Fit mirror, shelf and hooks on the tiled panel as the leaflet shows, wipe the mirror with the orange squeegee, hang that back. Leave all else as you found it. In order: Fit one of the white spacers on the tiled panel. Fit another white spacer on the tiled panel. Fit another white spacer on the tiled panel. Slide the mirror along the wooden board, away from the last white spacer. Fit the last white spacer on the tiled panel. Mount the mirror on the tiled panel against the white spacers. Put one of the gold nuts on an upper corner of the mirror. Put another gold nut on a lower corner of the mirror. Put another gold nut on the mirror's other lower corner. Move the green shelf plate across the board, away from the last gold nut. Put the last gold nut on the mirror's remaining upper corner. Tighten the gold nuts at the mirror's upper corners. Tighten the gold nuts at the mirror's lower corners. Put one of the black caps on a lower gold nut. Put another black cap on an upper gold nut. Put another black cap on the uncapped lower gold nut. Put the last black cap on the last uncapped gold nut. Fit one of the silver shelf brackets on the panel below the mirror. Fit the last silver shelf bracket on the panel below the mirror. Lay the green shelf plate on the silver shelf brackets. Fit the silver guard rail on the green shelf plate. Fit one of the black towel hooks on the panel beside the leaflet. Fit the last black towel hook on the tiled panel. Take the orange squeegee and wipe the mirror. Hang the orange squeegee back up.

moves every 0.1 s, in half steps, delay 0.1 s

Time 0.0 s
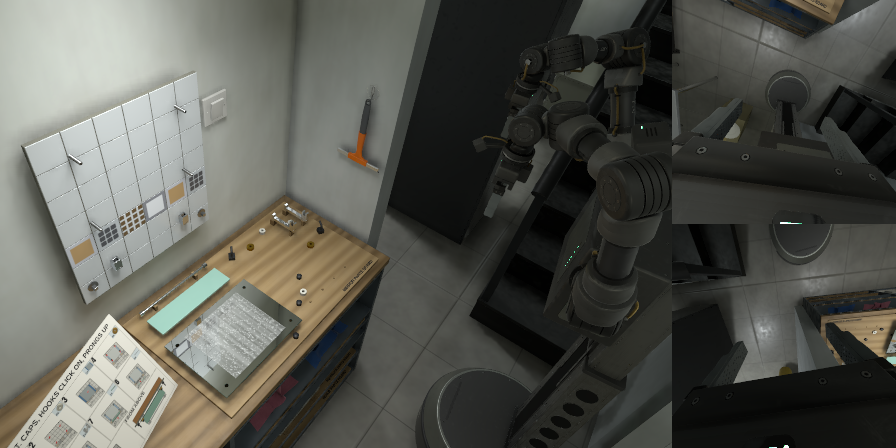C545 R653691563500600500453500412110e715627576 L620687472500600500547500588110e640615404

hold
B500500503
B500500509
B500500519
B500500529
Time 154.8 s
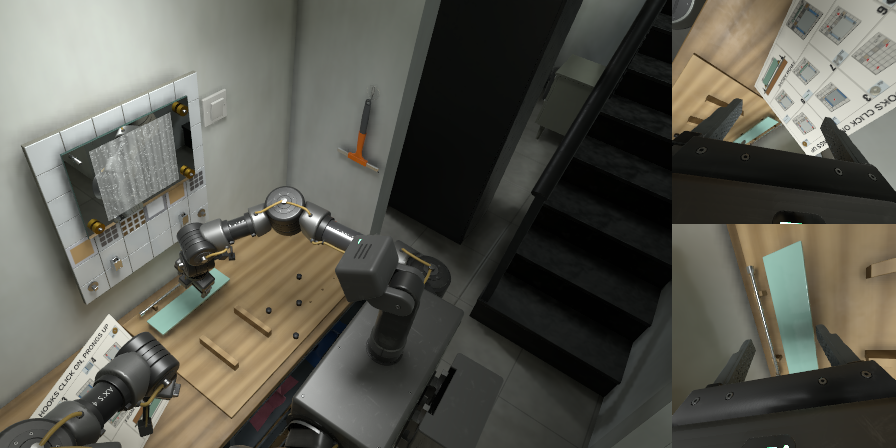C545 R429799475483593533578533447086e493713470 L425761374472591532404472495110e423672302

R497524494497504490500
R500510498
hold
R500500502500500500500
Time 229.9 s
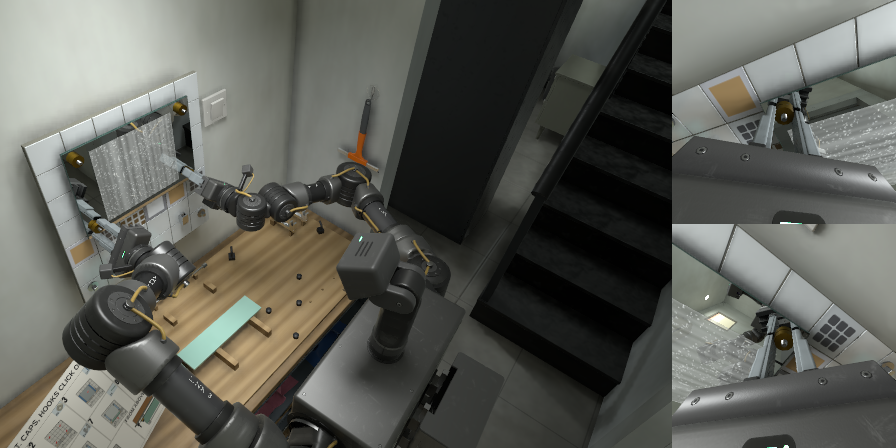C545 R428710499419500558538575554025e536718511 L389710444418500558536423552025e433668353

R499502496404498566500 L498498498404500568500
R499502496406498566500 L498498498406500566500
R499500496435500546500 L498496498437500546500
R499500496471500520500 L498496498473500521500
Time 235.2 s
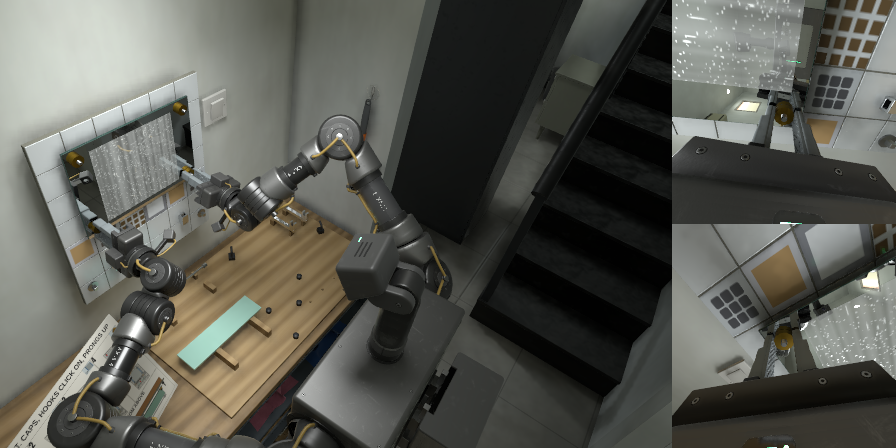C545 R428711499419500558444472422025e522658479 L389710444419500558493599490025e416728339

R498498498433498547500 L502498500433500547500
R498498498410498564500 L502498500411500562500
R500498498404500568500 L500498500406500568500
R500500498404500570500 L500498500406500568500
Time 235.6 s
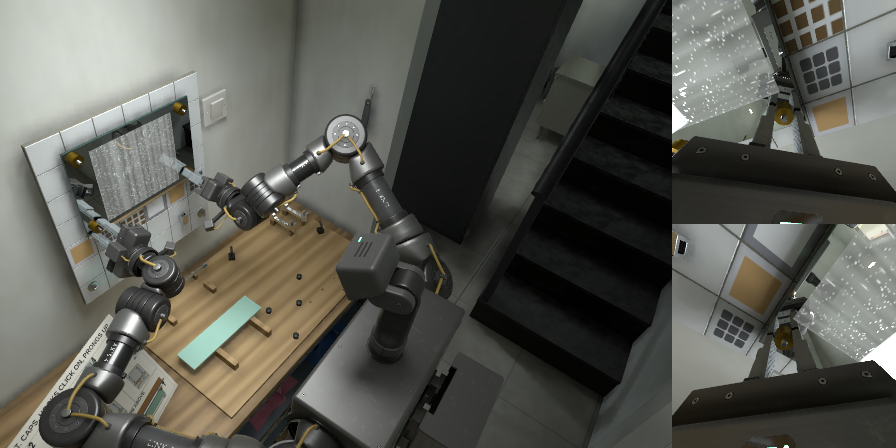C545 R428711499419500558462425447025e525665489 L389710444418500558463576447025e415721338

R498500498404500570500 L500498500406502568500
R498500498404500570500 L500498500404502568500
R498500498402500569500 L500498500404500568500
R500500498404500570500 L500498500404500568500
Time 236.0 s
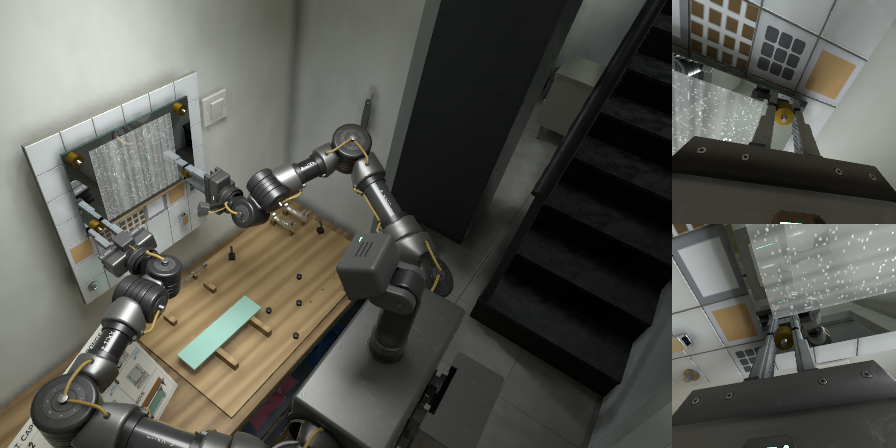C545 R428710499419500558507401509025e530681501 L389710444418501558442504419025e415709337

R500500498404500570500 L500498500404502568500e512432514
R500500498404500570500 L502498500404502568500
R500500498404500568500 L502498500406502568500
R500500498404500568500 L502498500406502568500
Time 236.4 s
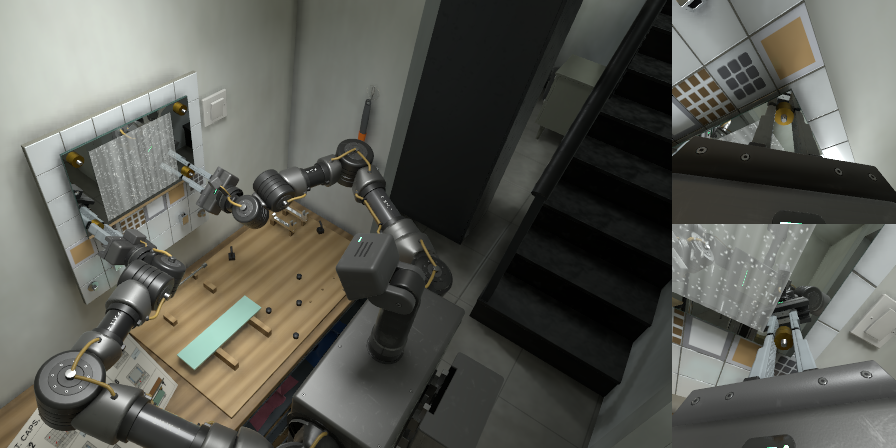C545 R428710499419500558547442566025e534697508 L389710444418501558459429443025e417695340

R498500498402500569500 L502498500404502568500
R498500498402500567500 L502498500404500568500
R498500498404500568500 L502498500406500568500
R498500498404500568500 L502498500406500566500
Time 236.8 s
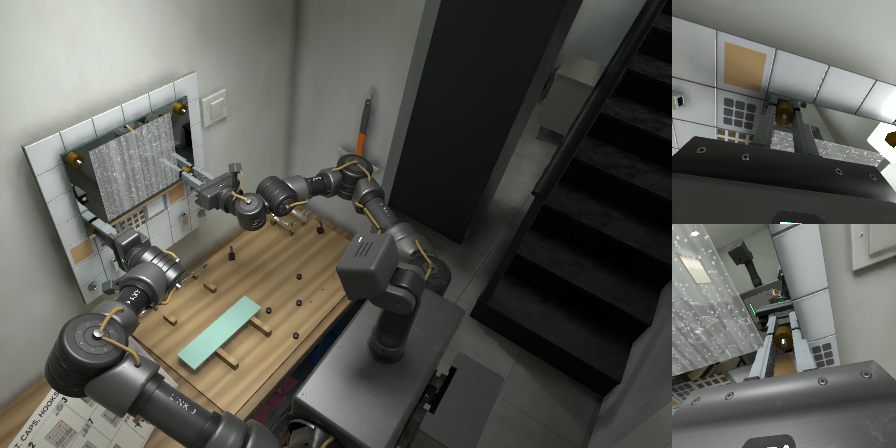C545 R428710499419500558557522579025e536711511 L389710444418500557504400506025e425678347

R498500498404500568500 L502498500406502566500
R498500498402500569500 L502498500404502568500
R498500498402500569500 L502498500404500568500
R498500498404500568500 L500500500406500568500
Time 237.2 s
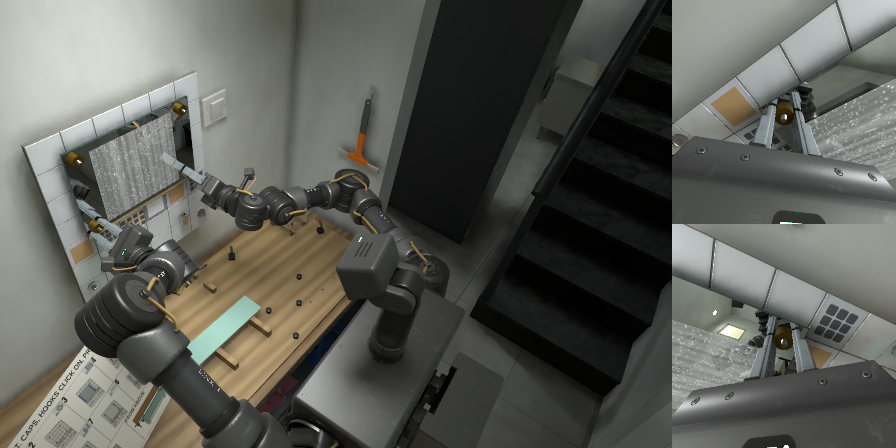C545 R428710499419500558529587540025e536723511 L389710444418500558545438564025e437664356

R499500496408500566500 L500498500408500566500e572462552
R498500498433500547500e486546482 L500498500433500545500
L500498498471500520500
R500500498500500500500 L500500498500500500500
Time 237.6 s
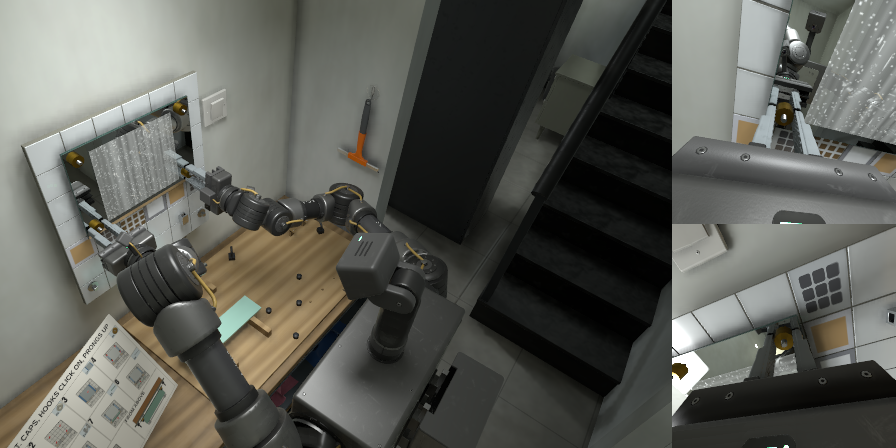C545 R428710499419500558491599488025e533733507 L389710444418500558558498582025e451656366

hold
hold
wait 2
R500498498500500500514
R500498498500500500511
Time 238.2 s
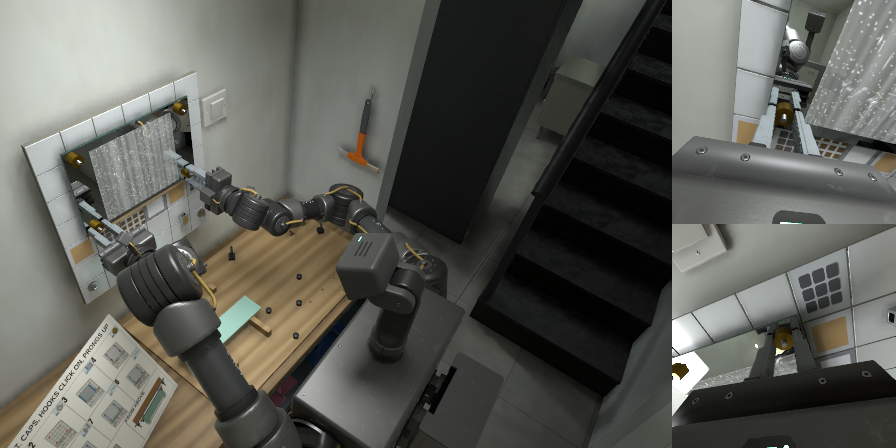C545 R428710499419500558493599490025e533734507 L389710444418500558558496582025e451656366

hold
hold
hold
R500500500525500483500
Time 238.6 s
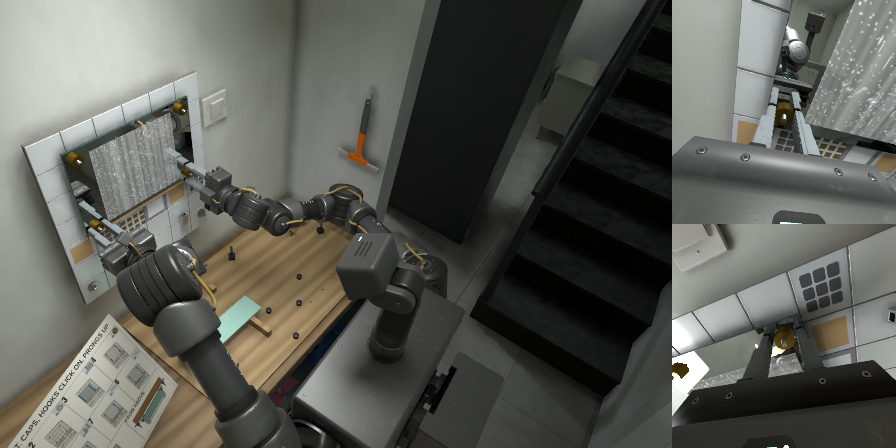C545 R428710499419500558493599490036e533734507 L389710444418500558558496582025e451656366

R500500500560500458500
R500498500587500439500
R500500498596500432500
R500500498596500430500
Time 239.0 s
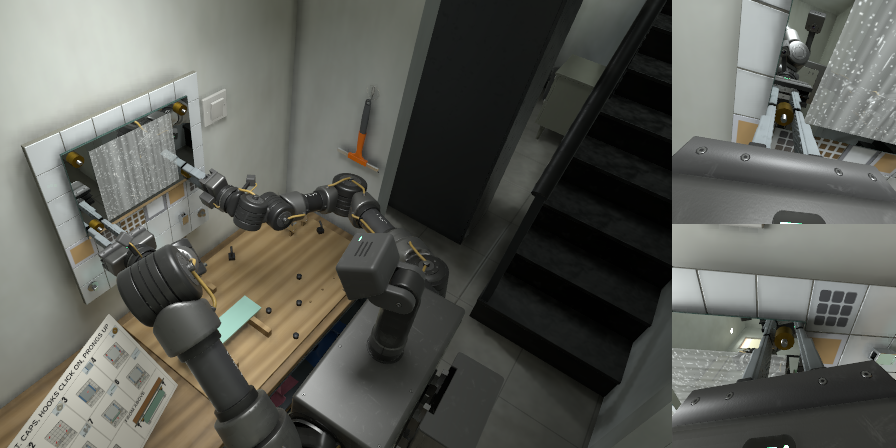C545 R428710499419499558523591533036e535726510 L389710444418500558558496582025e451656366

R500500498594500432500
R500500498596500430500
R500500498594500432500
R498500498594500432500
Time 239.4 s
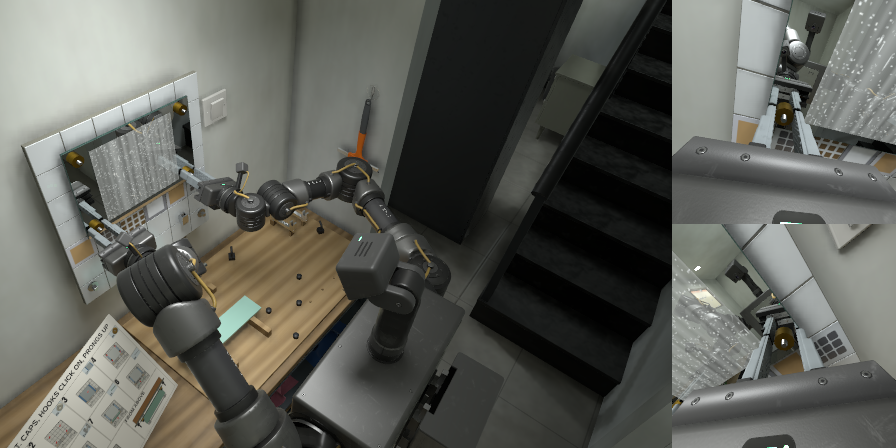C545 R428710499419499558555530578036e536713511 L389710444418500558558496582025e451656366

R498500500594500432500
R500502500594500432500
R500502500594500432500
R498500500594500432500
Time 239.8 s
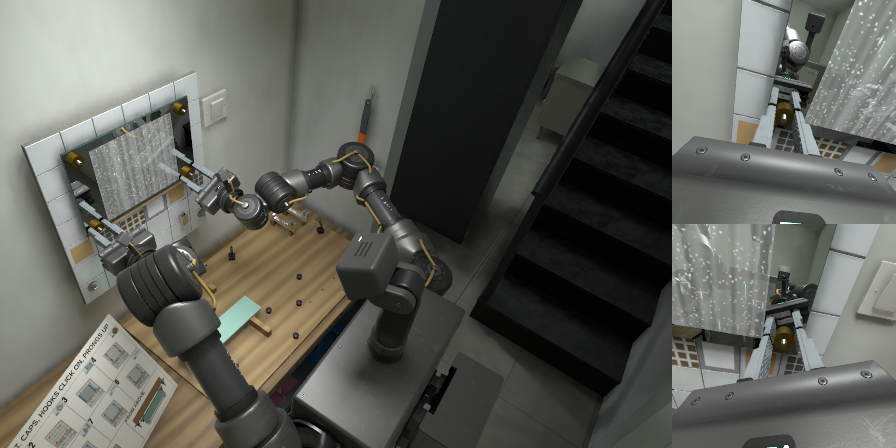C545 R428710499418499558550450570036e535700510 L389710444418500558558496582025e451656366

R498500500594500432500
R500500500594500432500
R500500500594502432500
R500500502594502434500
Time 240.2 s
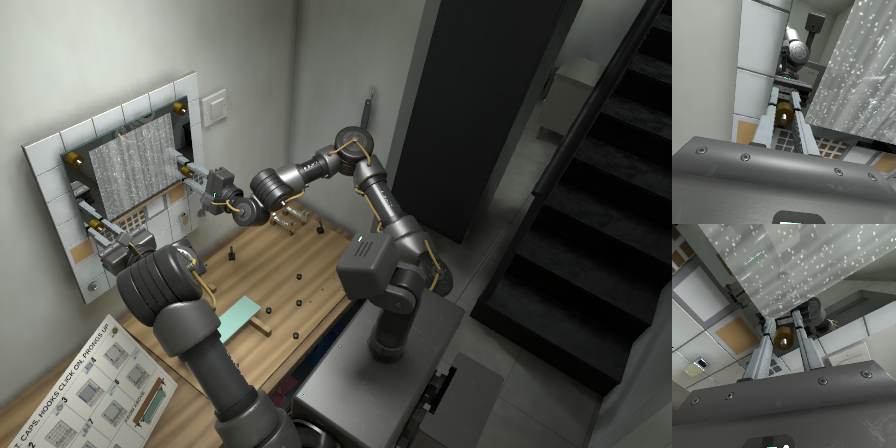C545 R428710499418499557512402517036e532684504 L389710444418500558558496582025e451656366

R498500500594500434500
R500498502570500449500
R500498500534502474500
R500502502507502493500
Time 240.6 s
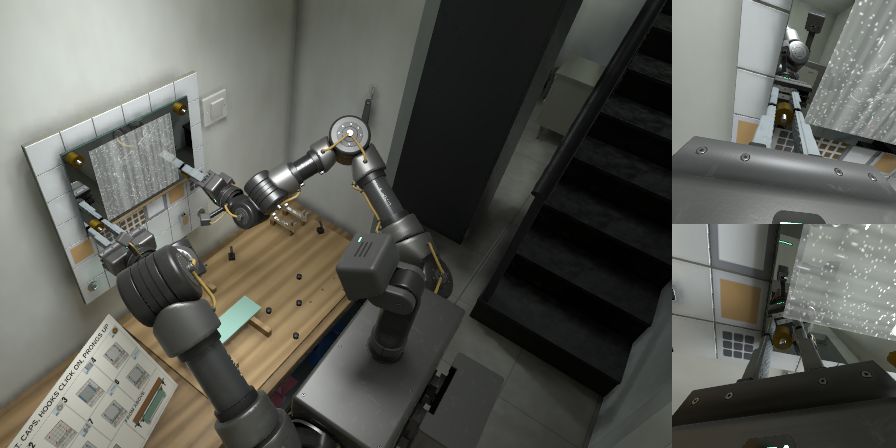C545 R428710499418500557474411462036e528669494 L389710444418500558558496582025e451656366

hold
hold
R500498498500500500480
hold
hold
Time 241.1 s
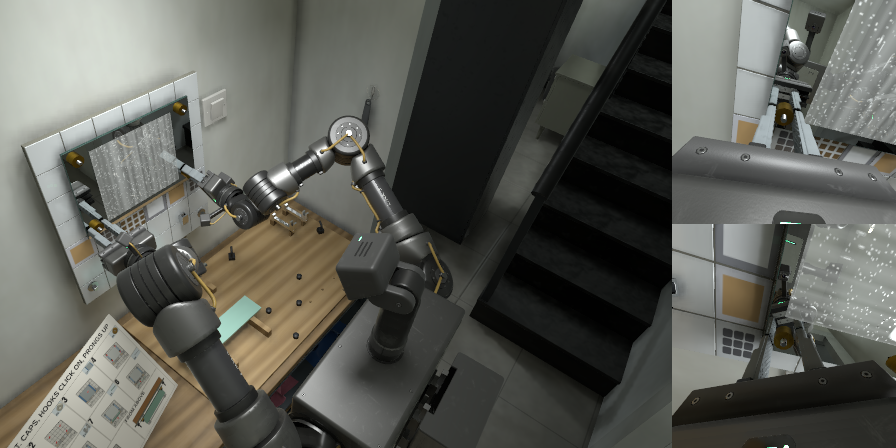C545 R428710499418500558472412461036e527669493 L389710444418500558558496582025e451656366

R500500500
hold
hold
R500498498491500507500
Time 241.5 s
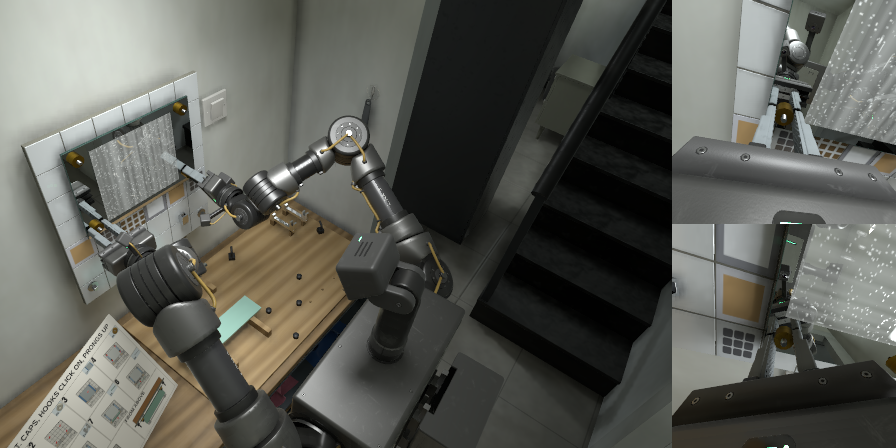C545 R428710499418500558472412461026e527669493 L389710444418500558558496582025e451656366

R500498498457500531500
R500500498424500554500
R500498498408500566500
R500498498406500566500
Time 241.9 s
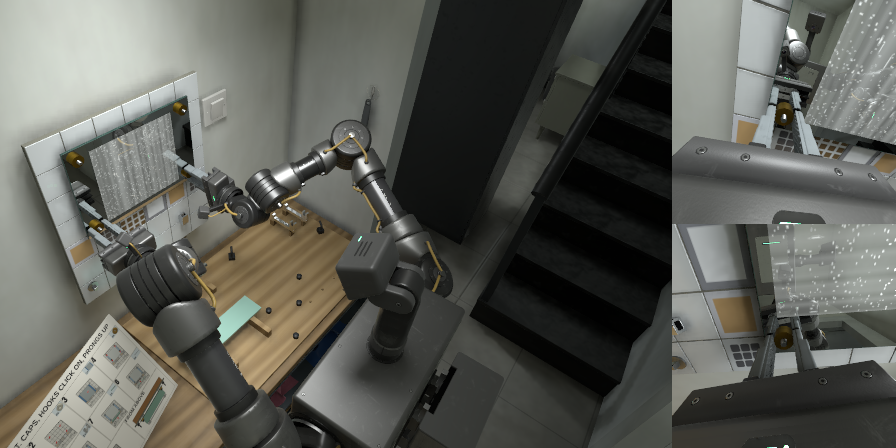C545 R428710499418500558497400496025e529676499 L389710444418500558558496582025e451656366

R500498498404500568500
R500498498406500568500
R500500500404500570500
R500500500404500568500
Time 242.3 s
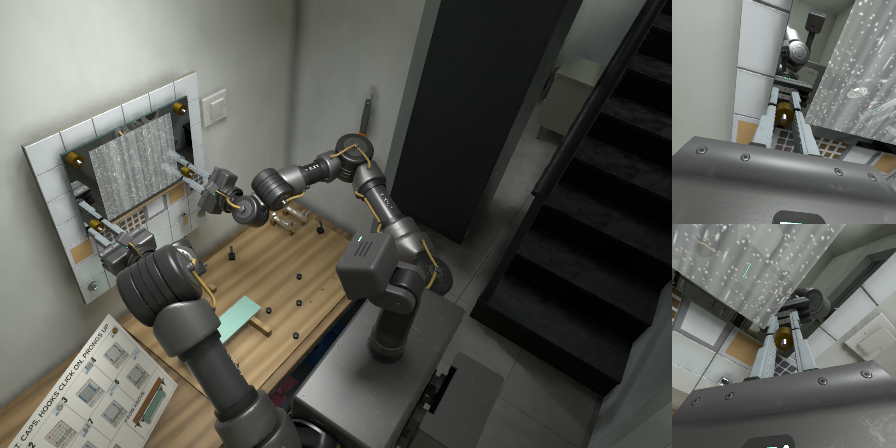C545 R428710499418500558540429557025e533692507 L389710444418500558558495582025e451656366

R500500500406500568500
R500500500406500568500
R500500500404500568500
R500500498511500491500
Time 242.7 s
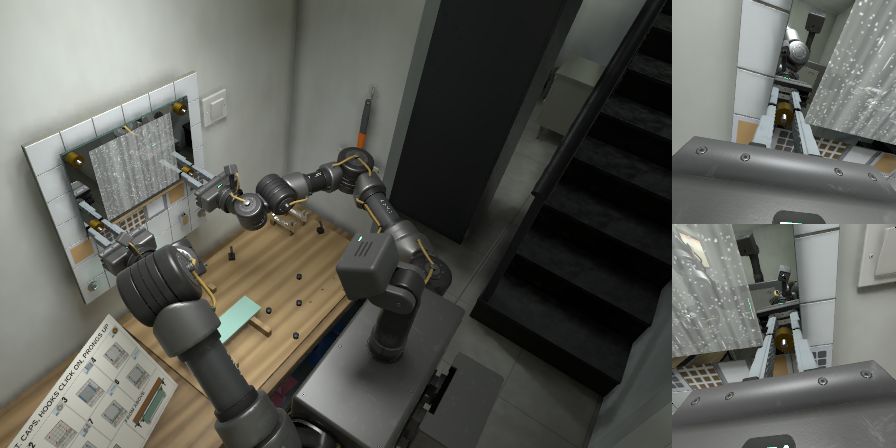C545 R428710499418499558558503582027e536705511 L389710444418500558558495582025e451656366

hold
R500496498
hold
hold
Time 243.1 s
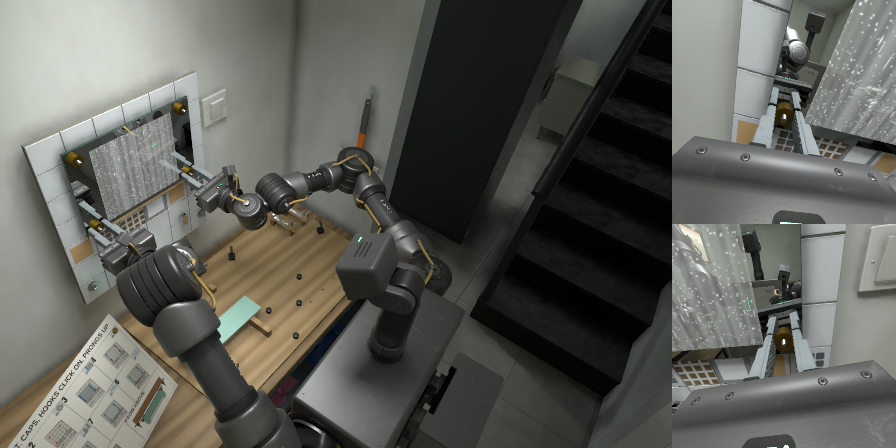C545 R428710499418500558557486581025e536705511 L389710444418500558558495582025e451656366

R500500498500500500512 L500500500500500500514
L500500500500500500513
hold
hold
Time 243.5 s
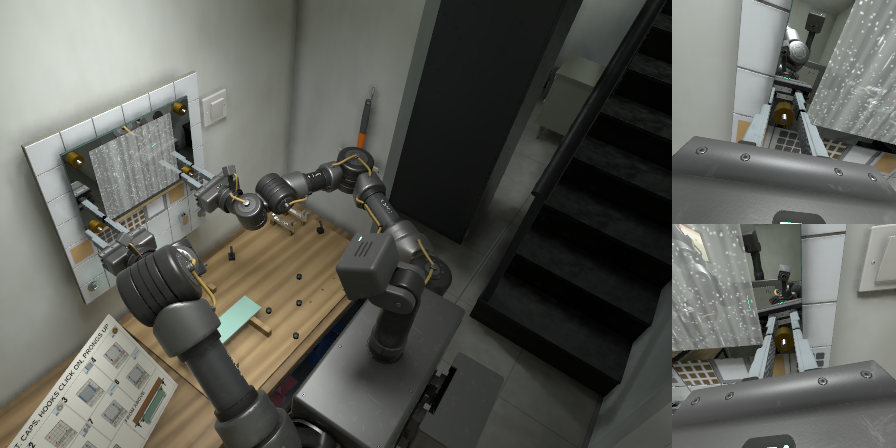C545 R428710499418499558557486581034e536705511 L389710444418500558558495582039e451656366

hold
hold
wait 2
R523500483 L523500483
R547502468500498502500 L547504470500500498500
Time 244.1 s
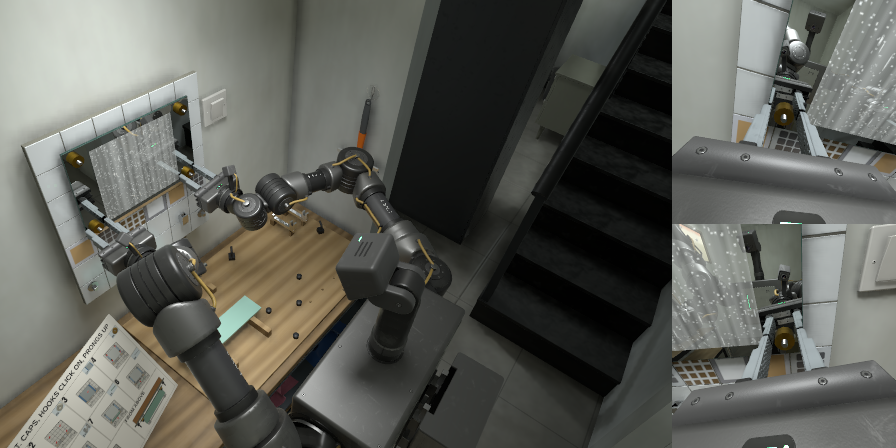C545 R428710499418500558557486581037e536705511 L389710444418500558558495582038e451656366

R561510466489494507500 L564518472502502488500e484502484
R561516470478490511500 L571534485503504478503e476512485
R554528477470488512500e550546519 L569552499504506468500
R547532482468486514500e556496522 L563562509503504462496
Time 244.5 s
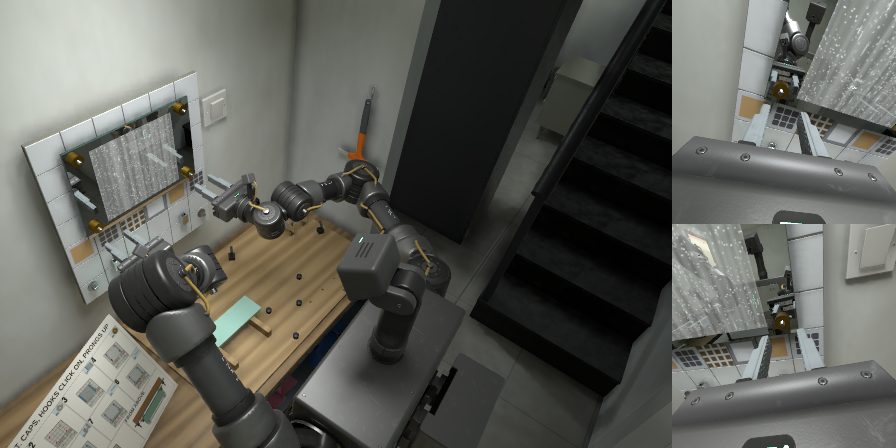C545 R439713492416501554554497584037e541716513 L402715439420508560559489580041e449656363

R544530486468484514500e562452523 L561560510503504462500
R543528484468484514500e562460521 L559558508503504464500
R542530486466486512500 L559554508503502464500
R544534486464486511500 L561560510501500462500
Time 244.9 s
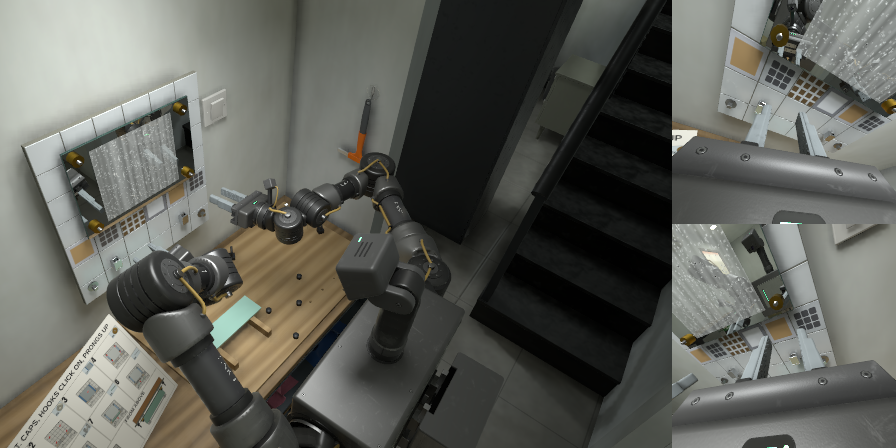C545 R448719489410504544544522587037e553712517 L414727441426527562556471578035e448658364

R544534486464486509500e557538510 L565564511501500462500
R546532488464486509500e559524508 L565564511501500462500
R540524487469488508500e554516505 L567562509499498462500
R530520486475490507500e540516503 L568564507498496459503
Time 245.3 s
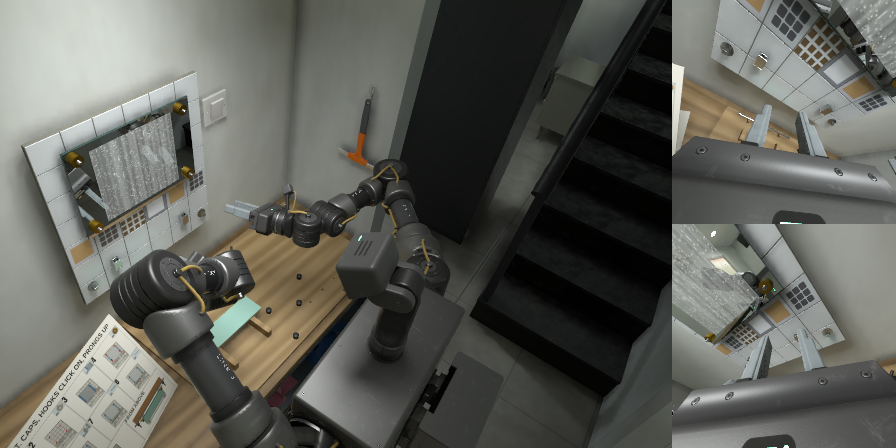C545 R458726486406508534533546582037e565718519 L428740443436545562545457578035e447661367

R515510492 L568562507498496459500
R504506499496498501500 L563562509497494461497
L565562509497494461500
L565562509497492461500
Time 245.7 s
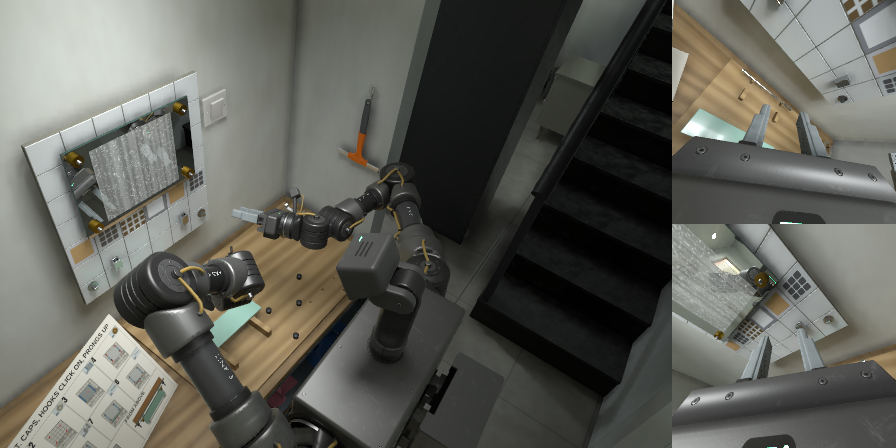C545 R461728485405508530529554579037e570721520 L441753445448562559529448580038e446666371

L568562507495492461500
L568560507493490463500
L570560506493490463500
L568560507493490463500
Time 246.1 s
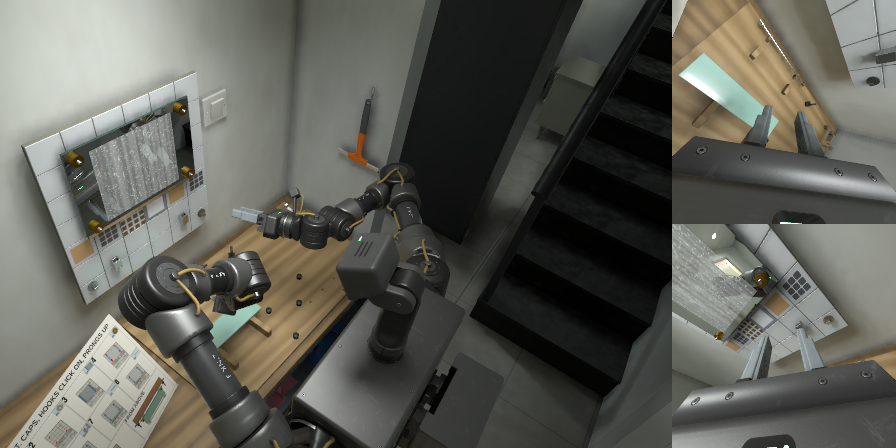C545 R461728485405508530529554579037e570721520 L455766446464577553509446584032e445674376

L566560507491488464500
L568560505489488464500
L570558506489488464500
L568558505489486464500e503550523
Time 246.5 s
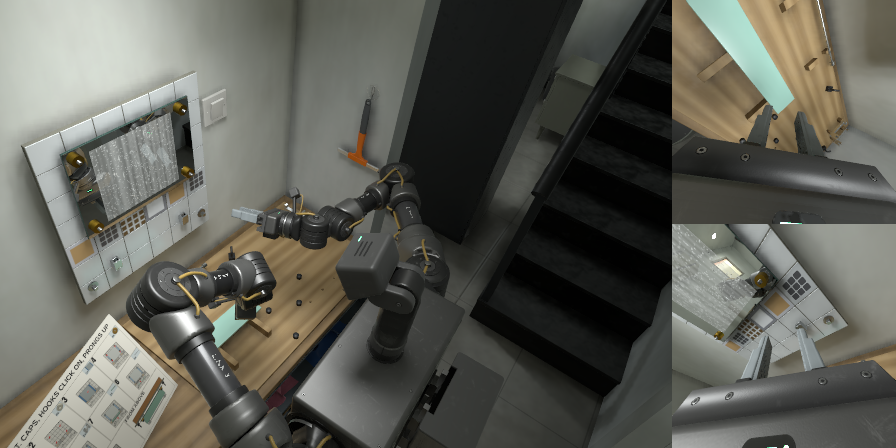C545 R461728485405508530529554579037e570721520 L469778448480587545488452587032e444684381

L568558505487486466500
L568558505487486466500
L568558505484486468500
L568556505484484468500
